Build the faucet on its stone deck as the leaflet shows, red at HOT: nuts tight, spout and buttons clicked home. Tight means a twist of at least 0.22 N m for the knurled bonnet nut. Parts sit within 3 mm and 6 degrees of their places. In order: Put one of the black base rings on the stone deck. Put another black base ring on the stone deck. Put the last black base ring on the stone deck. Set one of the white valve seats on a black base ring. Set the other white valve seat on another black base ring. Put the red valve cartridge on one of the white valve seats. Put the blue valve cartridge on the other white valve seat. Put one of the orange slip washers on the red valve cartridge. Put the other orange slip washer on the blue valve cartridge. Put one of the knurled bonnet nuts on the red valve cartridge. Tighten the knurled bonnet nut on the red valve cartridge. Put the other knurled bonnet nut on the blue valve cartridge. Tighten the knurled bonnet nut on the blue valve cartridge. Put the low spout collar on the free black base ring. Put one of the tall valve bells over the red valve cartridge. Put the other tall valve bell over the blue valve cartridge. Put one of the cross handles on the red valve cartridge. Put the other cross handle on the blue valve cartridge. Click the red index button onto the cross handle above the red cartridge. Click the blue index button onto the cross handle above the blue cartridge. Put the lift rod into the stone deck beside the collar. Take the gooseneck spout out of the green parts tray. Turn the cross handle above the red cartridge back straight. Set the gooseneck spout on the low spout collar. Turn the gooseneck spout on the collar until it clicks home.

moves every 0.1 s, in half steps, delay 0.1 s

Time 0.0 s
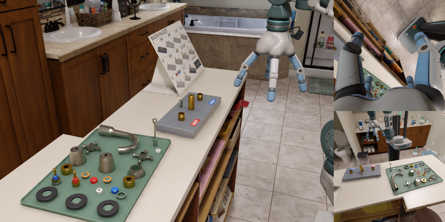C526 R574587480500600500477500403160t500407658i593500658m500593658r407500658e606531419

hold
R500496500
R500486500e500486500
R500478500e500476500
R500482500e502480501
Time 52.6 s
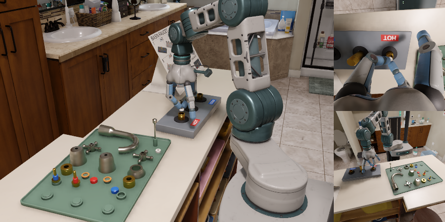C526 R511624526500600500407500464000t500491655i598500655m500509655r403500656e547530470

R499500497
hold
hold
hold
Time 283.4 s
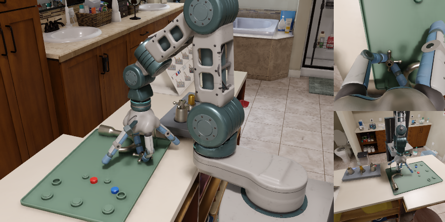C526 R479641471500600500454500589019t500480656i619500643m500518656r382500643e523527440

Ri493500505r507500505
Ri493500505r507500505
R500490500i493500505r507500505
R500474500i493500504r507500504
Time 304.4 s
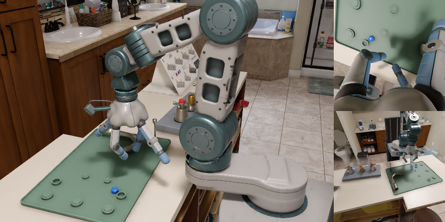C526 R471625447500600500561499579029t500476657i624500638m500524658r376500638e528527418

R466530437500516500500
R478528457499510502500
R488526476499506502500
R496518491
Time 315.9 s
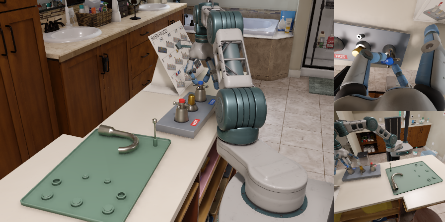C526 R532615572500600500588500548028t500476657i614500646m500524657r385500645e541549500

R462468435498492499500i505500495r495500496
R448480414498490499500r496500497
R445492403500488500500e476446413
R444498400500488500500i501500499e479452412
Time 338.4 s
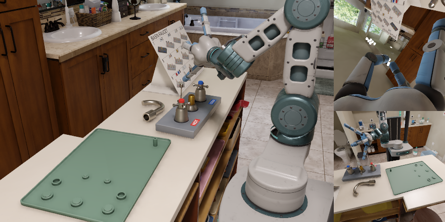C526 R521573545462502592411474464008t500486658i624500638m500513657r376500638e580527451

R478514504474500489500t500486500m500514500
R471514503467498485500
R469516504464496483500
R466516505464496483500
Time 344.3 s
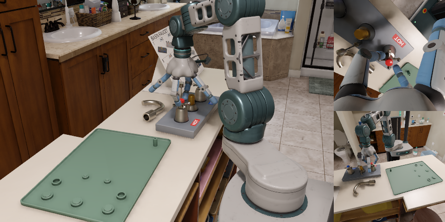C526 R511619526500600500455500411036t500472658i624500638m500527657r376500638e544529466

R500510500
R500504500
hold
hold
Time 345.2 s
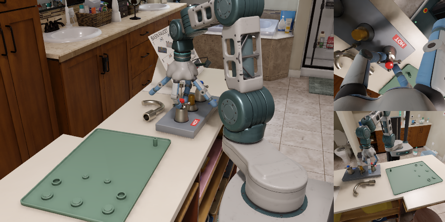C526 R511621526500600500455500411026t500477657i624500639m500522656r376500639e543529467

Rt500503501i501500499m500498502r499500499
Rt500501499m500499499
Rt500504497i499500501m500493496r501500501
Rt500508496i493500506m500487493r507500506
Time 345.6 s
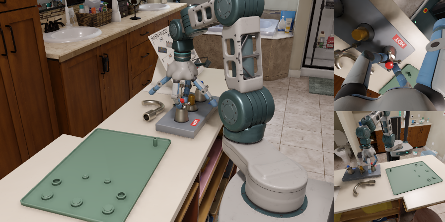C526 R511621526500600500455500411022t500480657i624500638m500521657r376500638e543529467

Rt500509496m500486493
Ri493500505r507500505
Ri493500505r507500505
Ri493500505r507500505
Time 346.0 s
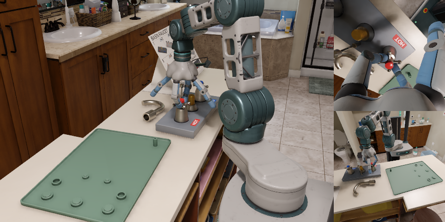C526 R511621526500600500455500411019t500481656i617500644m500519656r383500644e543529467

Ri493500505r507500505
Ri493500505r507500505
R500498500500502500500i493500505r507500505
R500498500501514498500i493500504r507500504
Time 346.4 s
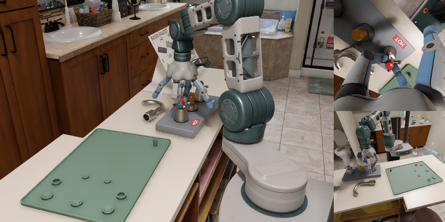C526 R511621526500600500455500411019t500481656i609500649m500519656r391500649e543529467

R500500500501526498500i492500504r508500504
R500500500500532500500i492500504r508500504
R500500500500534500500
R500500500500534500500
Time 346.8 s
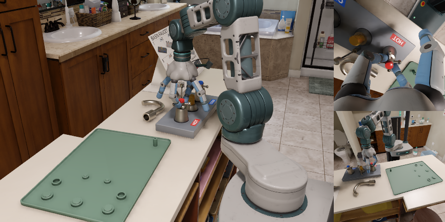C526 R511621526500600500439500421019t500481656i601500654m500519656r399500654e542529466

R498500499500532500500
R500498500500532500500
R500498500500534500500
R500500500500534500500
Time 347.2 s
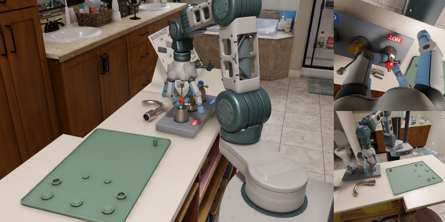C526 R511621526500600500421500439019t500481656i599500655m500519656r402500655e541529466

R500500500500532500500
R500500500500532500500
R500498500500530500500
R500498500500520500500
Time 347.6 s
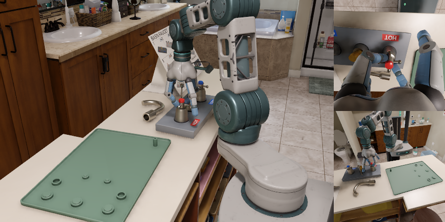C526 R511621526500600500408500460019t500481656i599500655m500519656r402500655e540529465

hold
R500500500
hold
hold
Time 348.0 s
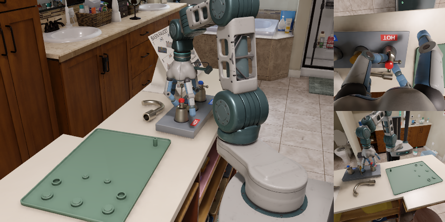C526 R511621526500600500406500466019t500481656i599500655m500519656r402500655e540529465

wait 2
Rt500504498m500493497
Rt500499500m500499500
Rt500498500m500502500
Rt500496500m500504500
Rt500494500i507500496m500506500r493500496
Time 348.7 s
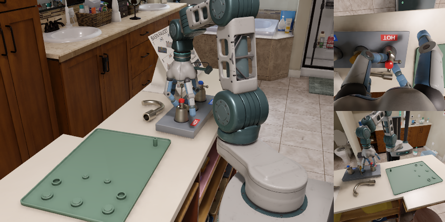C526 R511621526500600500406500465022t500479657i599500655m500520657r402500655e540529465

Ri516500491m500506500r484500491
Ri518500489m500504501r482500489
Ri514500491r486500491
R500490500i512500491m500501501r488500491
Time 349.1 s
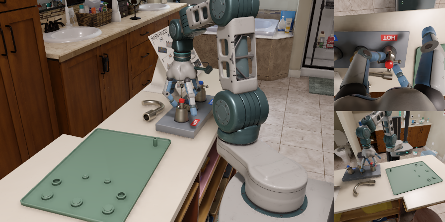C526 R511621526500600500406500465033t500474657i611500648m500526657r389500649e540529465

R500474500i509500493m500501500r491500493
R495454509500502500500t500499501
R490438524500506500500r497500497
R477444551500516500500
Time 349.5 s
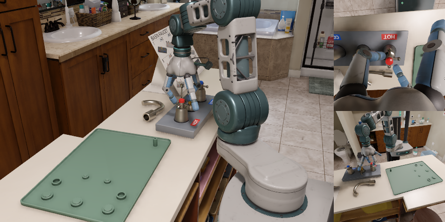C526 R511615526500600500406500466035t500473657i623500639m500527657r378500640e540528464

R462468580500526500500i501500499
R454492600500532500500
R451504605500536500500
R455514603500538500500
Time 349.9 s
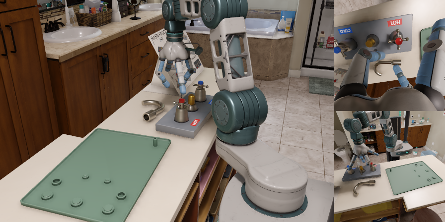C526 R504607541500600500402500482036t500472658i624500638m500527657r376500638e534533477

R457532597502538501500
R462556580502530501500
R474578554502522501500
R487584529502514501500
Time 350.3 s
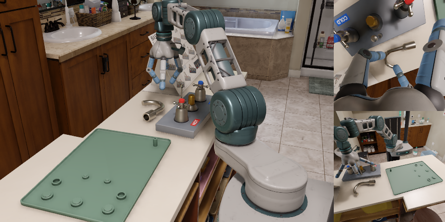C526 R495613561500600499400501508036t500472658i624500638m500527657r376500638e524550496

R496576512
R499556502
R500536500
R500520500
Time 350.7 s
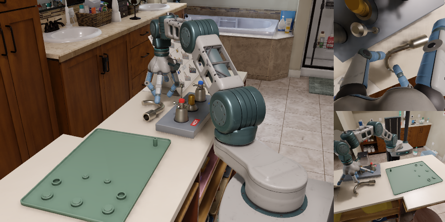C526 R493629565500600499401500514036t500472658i624500638m500527657r376500638e522555500

hold
hold
hold
hold
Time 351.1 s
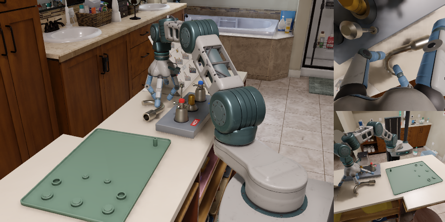C526 R493631565500600499401500514036t500472658i624500638m500527657r376500638e522556500

hold
R500514500500498500500t500503499m500497499
R500530500t500506497i498500502m500492497r502500501
R500542500t500503499i500500499m500498499r500500499
R500542500503498499500t500504499i498500501m500494498r502500502
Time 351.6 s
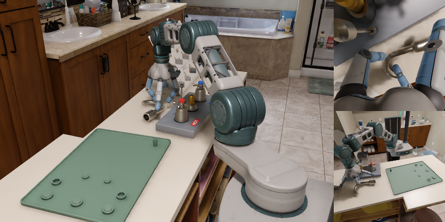C526 R493636565500600499401500513028t500476656i623500639m500524656r377500639e522556500

R501536498t500506498i495500504m500491496r505500504
R499526497t500508497i493500506m500488495r507500505
R498514499t500496502i502500498m500505503r498500498
Rm500509505
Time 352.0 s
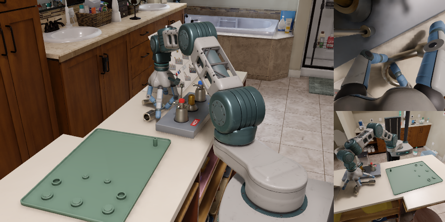C526 R493642565500600500401500512015t500482654i619500643m500516653r382500643e521557501

Rt500492503m500512506r496500497
Rt500497501m500506503r497500498
Rm500503501
Rt500511500m500489500
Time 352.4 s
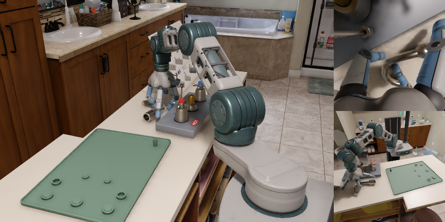C526 R493642565500600500401500512032t500474658i623500638m500525658r377500639e521558501

Rt500505498i499500501m500492497r501500501
Rt500513494i497500503m500479490r503500503
Rt500520488i495500505m500469480r506500506
Rt500522488i493500505m500467479r507500506
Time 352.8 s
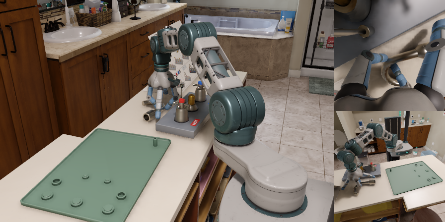C526 R493643565500600500401500512016t500481656i622500640m500517656r378500640e521558501

Ri493500505m500469480r507500506
Ri493500505r507500506
Ri493500505r507500505
Ri493500505
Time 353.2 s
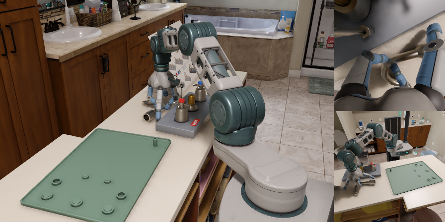C526 R493643565500600500401500512014t500483655i614500646m500516656r386500646e521558501

Ri493500505r504500503
Ri493500504r505500503
R500494500i493500504m500469479r505500503
R500484500i492500504r503500502
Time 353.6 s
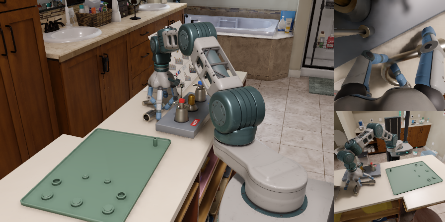C526 R493643565500600500401500512014t500483655i606500651m500516656r392500651e521558501

R500472500i493500504r503500502
R500464500
R500464500t500519490i496500502m500467478r501500501
R500472500
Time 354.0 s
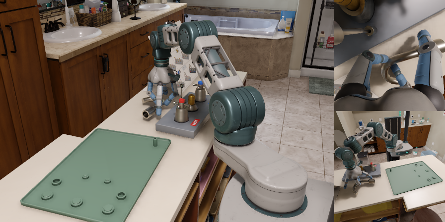C526 R493637565500600501401500512014t500484655i599500655m500517657r395500653e521556500

R500482500
Rt500518490m500466477r497500498
hold
R501498498499500502500
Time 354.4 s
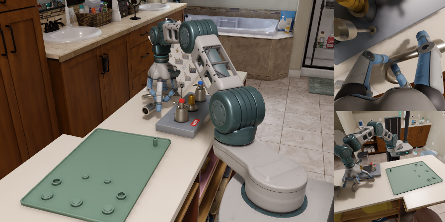C526 R493634565501600500401501512014t500484655i597500656m500517657r394500652e522555500

hold
R502498501
hold
hold
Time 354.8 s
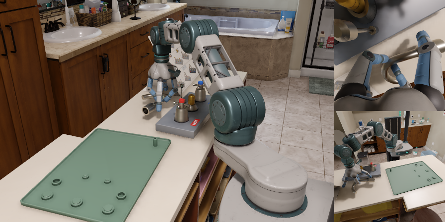C526 R493634565500600500401500512014t500484655i597500656m500517657r392500651e522555500

hold
R501480498
R500460500m500465475r499500499
R500432500
R500414500
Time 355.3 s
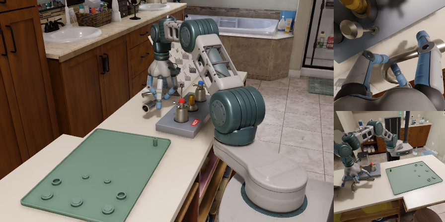C526 R493630565500600500401500512014t500484655i597500656m500517657r392500651e522555499

R500406500500494500500
R500412500500484500500
R500430500500474500500
R501446498500466500500
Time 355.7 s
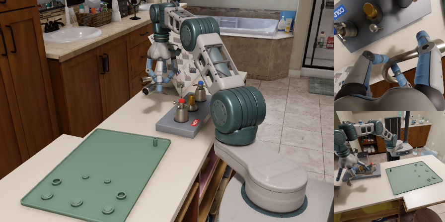C526 R493611565500600501400500507014t500484655i597500656m500517657r391500650e523554499

R503454495498460499500
R502458492500460500500t500517491
R505464491510468503500e533460481
R503470486516474508500e536422444
